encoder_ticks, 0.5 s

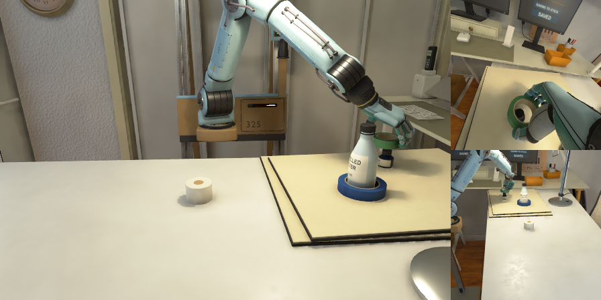R joints -20 31 28 102 42 27 -54, 610 441 108, -31 16 -94, 39 92 3, 69, tips 15 7 124, 21 91 125, 4 90 125, -12 86 121, -27 88 109. Torso joints 623. Camera 1497 8 401, -94 -3 -34, -2 100 -3
1824,2401,2368,3207,2524,2353,1437,69,15,7,124,21,91,125,4,90,125,-12,86,121,-27,88,109,623

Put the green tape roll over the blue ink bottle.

1812,2415,2367,3193,2515,2350,1436,54,15,21,124,21,85,126,4,84,125,-12,86,121,-27,88,109,623
